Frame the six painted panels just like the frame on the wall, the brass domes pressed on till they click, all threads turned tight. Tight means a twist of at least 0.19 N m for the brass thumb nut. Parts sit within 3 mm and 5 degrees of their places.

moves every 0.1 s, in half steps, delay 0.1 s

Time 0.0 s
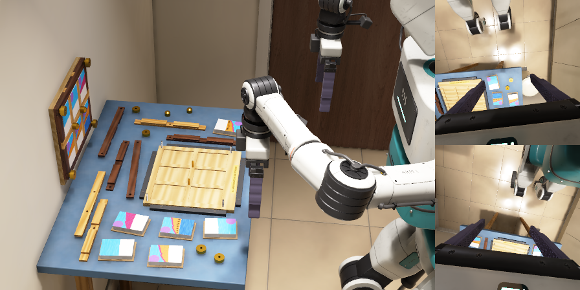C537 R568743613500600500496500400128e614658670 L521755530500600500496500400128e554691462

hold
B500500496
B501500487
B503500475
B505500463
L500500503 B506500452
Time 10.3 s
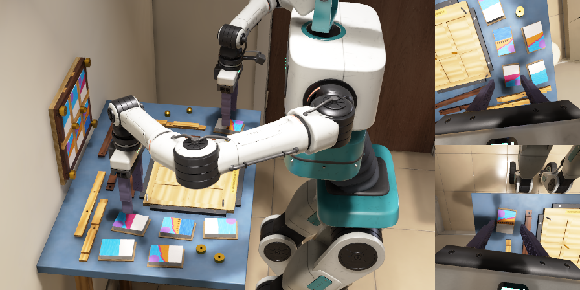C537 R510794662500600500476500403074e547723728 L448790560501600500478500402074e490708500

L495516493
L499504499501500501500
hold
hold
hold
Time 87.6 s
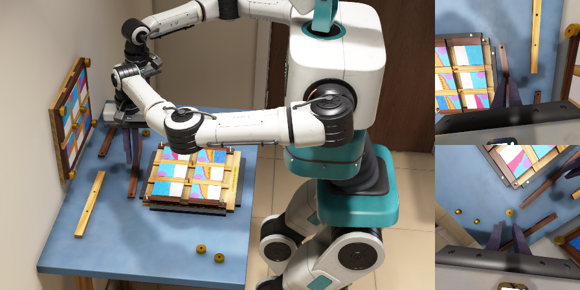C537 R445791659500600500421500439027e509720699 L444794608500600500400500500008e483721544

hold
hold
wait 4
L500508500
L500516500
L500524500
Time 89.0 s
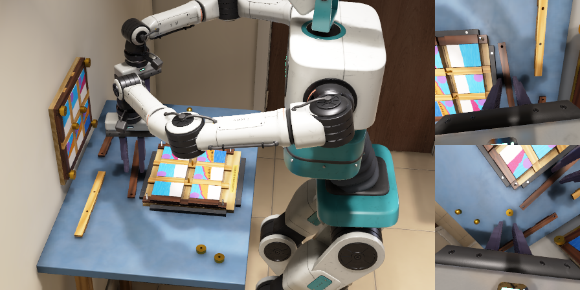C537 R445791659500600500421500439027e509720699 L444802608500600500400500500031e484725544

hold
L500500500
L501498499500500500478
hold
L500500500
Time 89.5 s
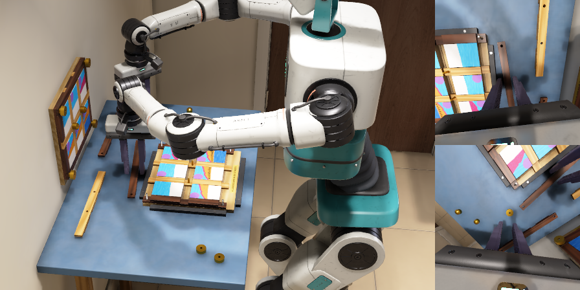C537 R445791659500600500421500439027e509720699 L444803608500600500400500500031e484726545

hold
hold
hold
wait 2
L500494500
L500486500
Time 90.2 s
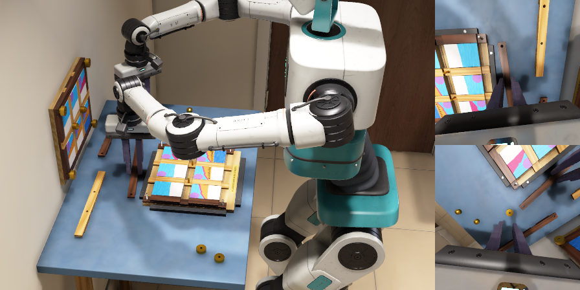C537 R445791659500600500421500439027e509720699 L445803608500600500400500500019e484726545

L500468500
L500454500
L504454498
L512464495500502500500
L528482487500506500500
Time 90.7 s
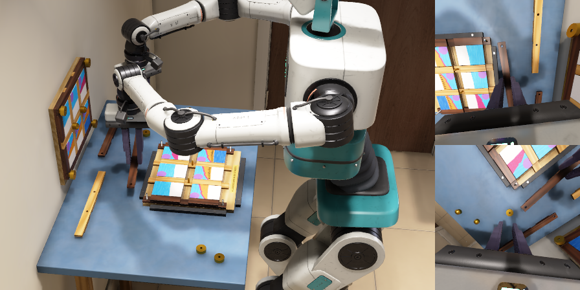C537 R445791659500600500421500439027e509720699 L445793608500600500400500500019e483721543

L541496480500510500500
L548504479499510499500
L545504479500510497500
L533504484500508497500
L518502492
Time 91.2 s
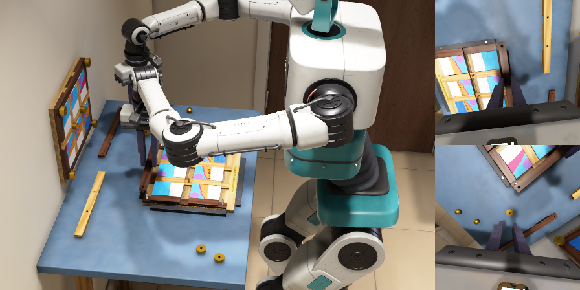C537 R445791659500600500421500439027e509720699 L456793602500600501400500509019e483721533

hold
L501500499500500500500
hold
L500500500
hold
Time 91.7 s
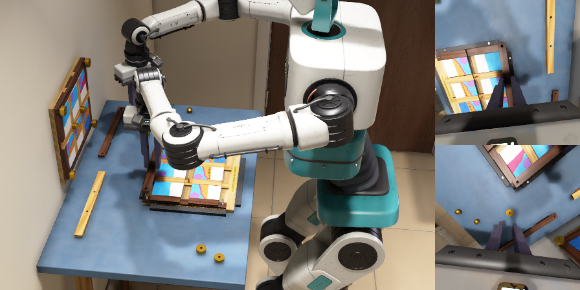C537 R445791659500600500421500439027e509720699 L458793602500600500401500510019e483722531

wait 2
R499500499500502500504 L499504501
R494500498499506501500 L499510501
R486500495497514503500 L500512500
R478500491497522503500 L500510500
R471500488499530504500 L500508500
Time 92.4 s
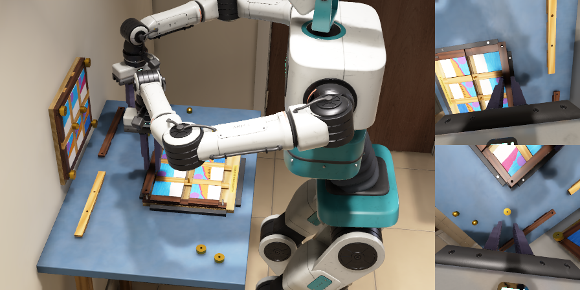C537 R442791659498600499416498445031e509720698 L458795602500600500401500510019e483722531

R467500486498534506500 L499506501
R465500488496534507500
R465500488498534509500 L500502500
R465502488499536507500
R465506488499536507500 L501502499
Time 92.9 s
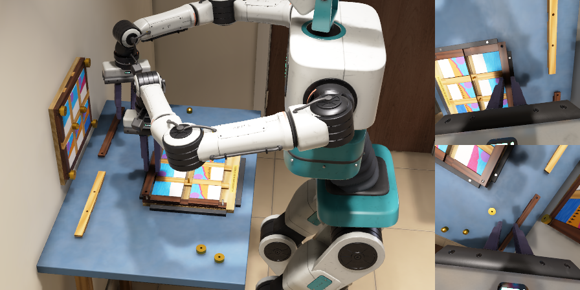C537 R433791655492600498404492475031e505721693 L457796602500600500400500510019e483723531

R464510489499534507500
R467512489501534508500 L501502501
R470512489501530508500 L499504501
R473510492500524506500 L497506500
R483508495500518503500 L497506500
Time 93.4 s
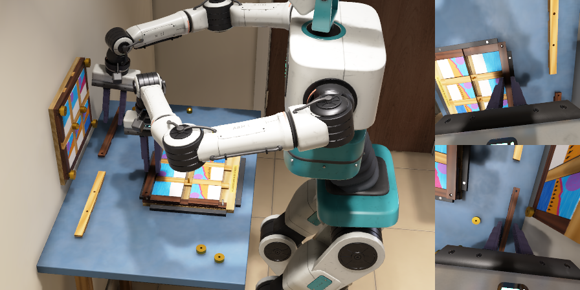C537 R424794652486599501401486506031e502722685 L458797602500600500401500510019e483723532

R491504498500510503500 L496508499
L497508500500500506500
L497506500501500508500
L496506502
L496506502500500503500
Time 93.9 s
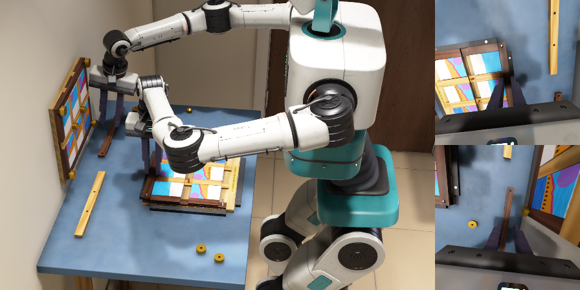C537 R422794652485599502402484513031e501722682 L458798602497600500401497510019e484724531

L496504504
L498504506
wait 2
L496504502
L496504499
L496504496
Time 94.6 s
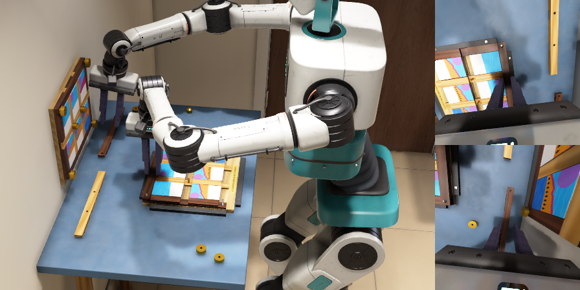C537 R423794652484599502402484513031e501722683 L458799602497600500401497510019e484724531

L495504493
hold
hold
L497504497500500497500
L499504501500500494500
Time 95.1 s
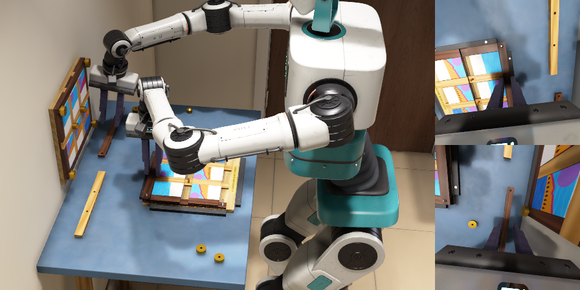C537 R423794652484599502402484513031e501722683 L458799602497600501401497510019e484724530

hold
hold
L499504501500500500500
hold
hold
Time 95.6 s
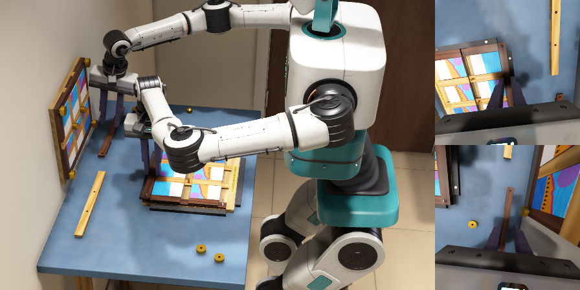C537 R422794652484599502402484513031e501722683 L458799602500600500401500510019e484725532

R499508499 L497498500
R499516499 L497494500
R500526497
R500532497
R500532497 L497500500
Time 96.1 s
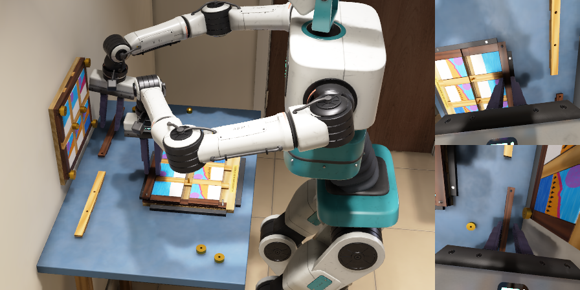C537 R422798651485599502402485513031e501724682 L458798602500600500401500510019e484724532

R499526499 L497504500
R499516499 L497506500
R500510500 L497506500
hold
R500502500
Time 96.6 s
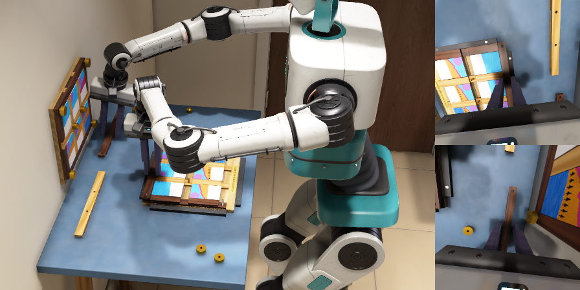C537 R422803651485599502402484513031e501726680 L458799602500600500401500510019e484725532

R499502499500500500478
hold
R500500500
hold
hold
hold
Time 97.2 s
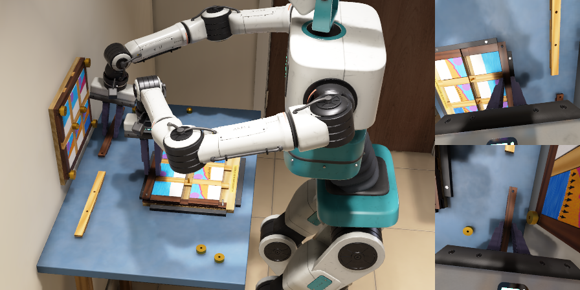C537 R422804651484599502402484513019e501726680 L458799602500600500401500510019e484725532

hold
hold
L497498500
L496494502
hold
hold
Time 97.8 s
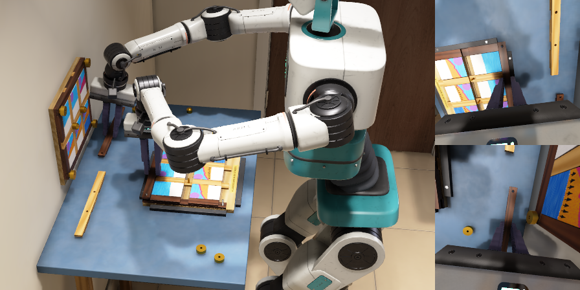C537 R422804651485599502402484513019e501726680 L458798602500600500401500510019e484724532

L496500502
L496502502
L496506502
L496506502
L496504502
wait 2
L496498499
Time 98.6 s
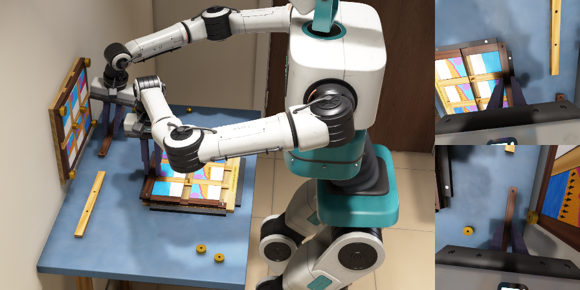C537 R422804651484599502402484513019e501726680 L458799602500600500401500510019e484725532

L494494498
L496494496
hold
L496500499
L496504499
L496506499
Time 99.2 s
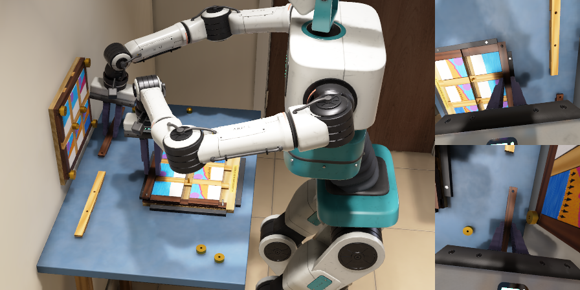C537 R422804651484599502402484513019e501726680 L458798602500600501401500510019e484724531

L496506499
hold
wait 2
L496500502
L497494503
L496494504
